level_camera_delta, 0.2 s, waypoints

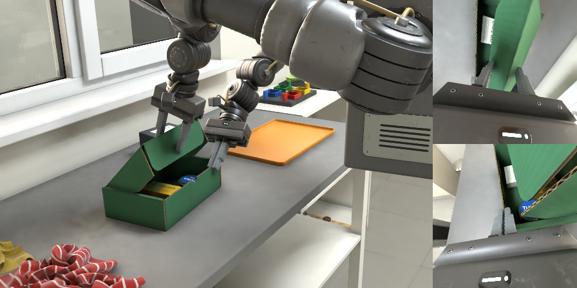R -24 475 1169, -37 64 -67, -88 0 48, 3. L -121 383 1106, -27 95 15, -84 -31 46, 48. Base. Camera 547, -1 34 94, 100 4 0

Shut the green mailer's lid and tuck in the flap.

R501500500500500499497 L498503500501500502499 B500500500
